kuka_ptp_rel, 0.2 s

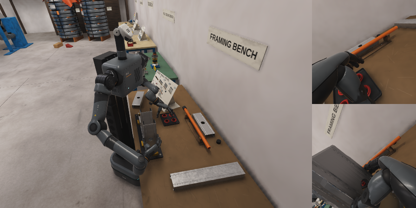R joints 6 43 -12 74 134 -94 -15, 390 -230 161, -65 76 -1, 76 65 1, 83, tips 17 -2 124, 28 97 126, 6 97 125, -17 98 122. L joints -29 29 -33 138 154 68 -106, 341 101 101, 22 -19 -96, -87 -49 -10, 96, tips 17 18 120, 30 -111 121, 6 -112 122, -18 -112 118. Torso joints 729. Base. Camera 809 -873 984, -41 71 -57, 88 47 -3

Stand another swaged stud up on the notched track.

R: PTP_REL {A1 0.40, A2 -0.32, A3 -0.11, A4 -0.89, A5 -0.23, A6 -0.33, A7 -0.31}
R: GRIP(67.9)
L: PTP_REL {A1 0.14, A2 -0.14, A3 -0.05, A4 -0.11, A5 -0.01, A6 0.12, A7 -0.09}
